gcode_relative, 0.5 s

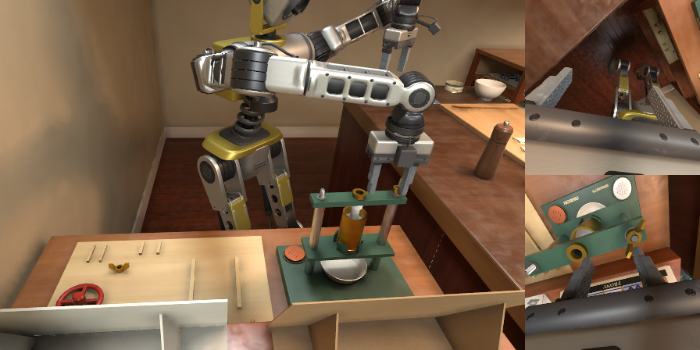R 549 -159 291, 1 1 -100, 69 72 1, 57. L 318 257 410, 0 0 -100, 0 -100 0, 110. Base. Camera 775 -802 703, -57 63 -54, 72 69 5

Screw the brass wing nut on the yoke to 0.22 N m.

T1 G91 G1 X-29.8 Y12.7 Z0.0 A0.1 B0.3 C9.5 S56.9
